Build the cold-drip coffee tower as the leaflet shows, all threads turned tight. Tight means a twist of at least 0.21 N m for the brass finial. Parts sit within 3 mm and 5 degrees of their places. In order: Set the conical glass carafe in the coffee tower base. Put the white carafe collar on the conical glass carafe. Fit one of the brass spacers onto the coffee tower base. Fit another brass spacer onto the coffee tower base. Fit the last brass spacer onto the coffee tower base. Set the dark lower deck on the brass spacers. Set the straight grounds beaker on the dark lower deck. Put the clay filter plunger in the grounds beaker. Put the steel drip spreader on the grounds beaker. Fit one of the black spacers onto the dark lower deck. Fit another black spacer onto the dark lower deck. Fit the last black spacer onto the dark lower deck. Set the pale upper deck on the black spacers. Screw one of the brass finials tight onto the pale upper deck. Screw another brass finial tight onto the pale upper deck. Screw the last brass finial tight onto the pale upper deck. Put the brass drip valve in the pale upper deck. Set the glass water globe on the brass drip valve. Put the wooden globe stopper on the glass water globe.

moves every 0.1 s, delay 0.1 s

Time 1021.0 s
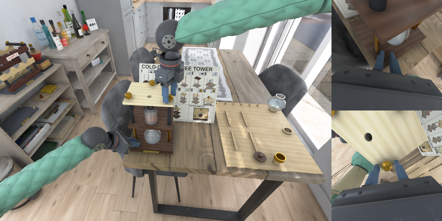C542 R503594372500600500546499589042e621500344 L467655368554570547565500424016e341640265

R501499500500447500500
R501499499500447500500e502516506
R501499499500448500500
R500499499500448500500e501515506
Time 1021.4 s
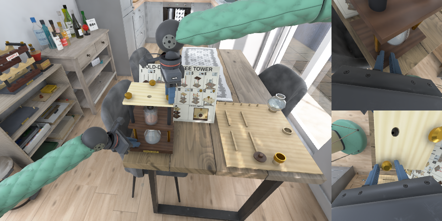C542 R503594372500600500470500595042e623507346 L467655368554570547565500424016e341639265

R501500499500448500500
R501498499501447500500e501515505
R501499499501448500500
R500498499500448500500e500514505
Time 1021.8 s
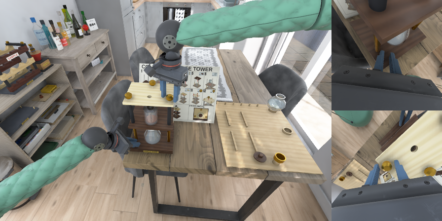C542 R503594372500600501407500537042e625514348 L467655368554570547565500424016e341639265

R501500499500449499500
R501499499500448500500e500512504
R501500499500447500500
R500499499500447500500e500513504
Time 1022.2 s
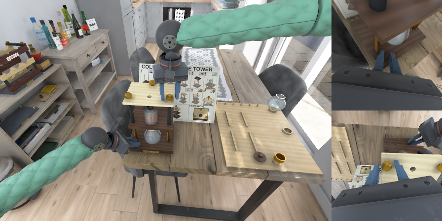C542 R503594372500600501407500462042e626519349 L467655368554570547565500424016e341639265

R500499499500459500500
R501499499500481500500
hold
hold
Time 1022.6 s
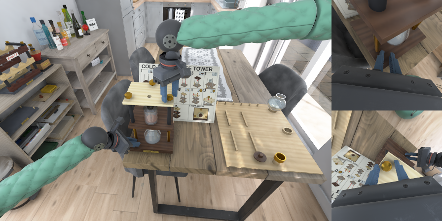C542 R503594372500600500428500431042e626521350 L467655368554570547565500424016e341639265

R500498499500500500478
hold
hold
hold
hold
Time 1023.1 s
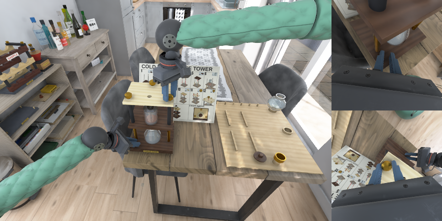C542 R503594372500600500428500431027e626521350 L467655368554570547565500424016e340639265

hold
R501499499500512500500
R501499499500532500504e498494500
R501499499500546500500
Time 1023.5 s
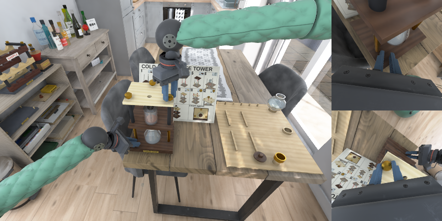C542 R503594372500600500415500448027e626520349 L467655368554570547565500424016e340639265

R500499499500551500500e496491500
R500499499500552500500
R500499499500552500500e495492500
R500499499501552500500e495490499
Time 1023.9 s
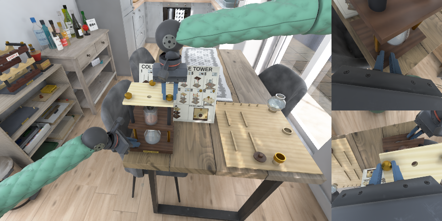C542 R503594372500600500401500512027e625516349 L467655368554570547565500424016e340639265

R500499499501551500500e495490499
R500499499500552501500e495490499
R500499499500552501500
R500499499500552501500e495490499
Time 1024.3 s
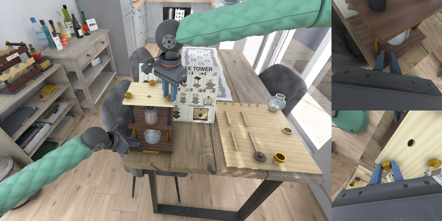C542 R503594372500600500437500578027e624511348 L467655368554570547565500424016e340640266

R500499499500552501500
R500499499501551500500e493489499
R500499499501551500500e492488498
R500499499500551500500e492487498
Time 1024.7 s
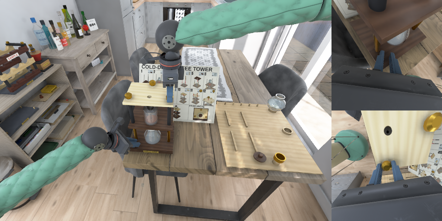C542 R503594372501600501519499598027e621504346 L467655368554570547565500424016e340639266

R500499499500551501500
R500499499500551501500e492488498
R500499499500552500500
R500499499500552500500e491485497
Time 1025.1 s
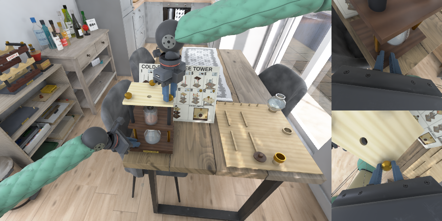C542 R503594372500600500576500565027e620499344 L467655368554570547565500424016e340639266

R500499499501552500500
R500499500501544500500e490487498
R500499499500532500500
R500499499500523500500
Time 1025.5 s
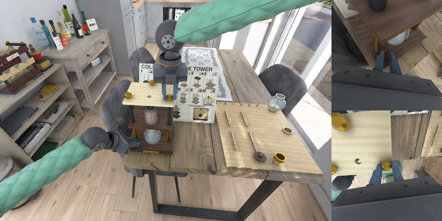C542 R503594372501600500600499502027e616492342 L467655368554570547565500424016e341639266

R501499499500520500500e494495500
R501499499500520500500
R500499499500520500500
R500499499500520500500
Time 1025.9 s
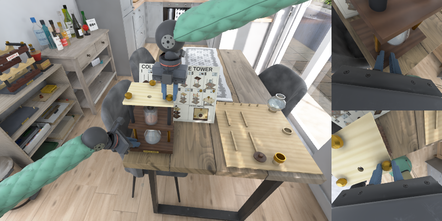C542 R504594372501600500595499468027e614488340 L467655368554570547565500424016e341639266

R500499500501519500500e492494500
R501499500501520500500
R501499500500520500500
R500499499500520500500e498502503
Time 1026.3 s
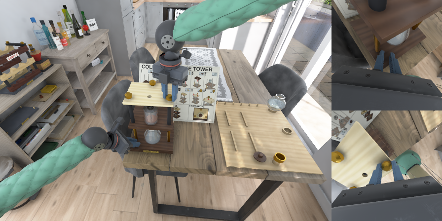C542 R504594372501600500582499442028e613484339 L467655368554570547565500424016e341639266

R500499499500520500500e503510506
R501499500500520500500
R501499500500520501500
R500499499501520500500
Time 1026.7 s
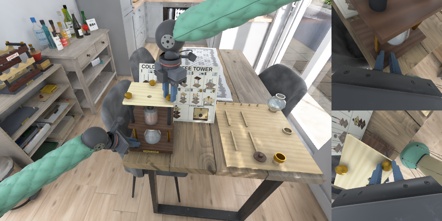C542 R504594372500600500564499423028e613486340 L467655368554570547565500424016e340639266

R500499499501520500500
R500499499500516500500
R500499499500508500500
hold
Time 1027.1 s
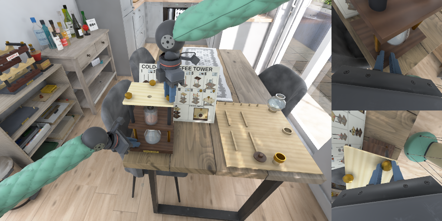C542 R503594372501600500543500410027e612483339 L467655368554570547565500424016e341639266

R501499500
hold
R501499500500500501515
hold
hold
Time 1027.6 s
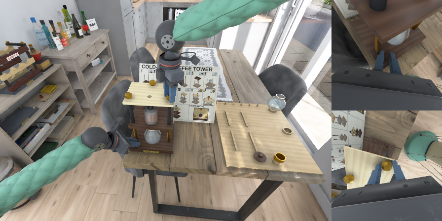C542 R503594372500600500543500410042e612483339 L467655368554570547565500424016e341639266

hold
hold
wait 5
R501492499 L497500496
R502484499500500500518 L492493492
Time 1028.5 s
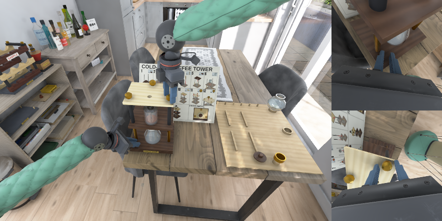C542 R503594372500600500543500410042e612483339 L467655368554570547565500424016e341639265

R508478498 L485479488
R516478496501499499500e512495490 L478466486500501500500
R531488494501498498500e521498487 L476459490500506501500
R545499493501497498500e538516488 L476455497499510501500
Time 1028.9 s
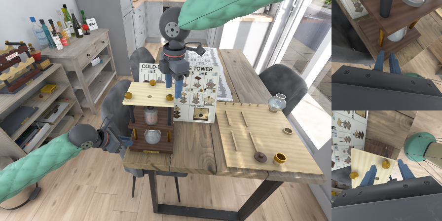C542 R508586371501600501544500410060e617481334 L460645363555570545564500423016e334632262

R551509493501496498500e550535492 L478454505499513502500
R552516492501497498500e552546494 L480455510499514502500
R551519490501497497500e548543490 L481454513500515501500
R549520487502497497500e547545486 L483453513500515501500
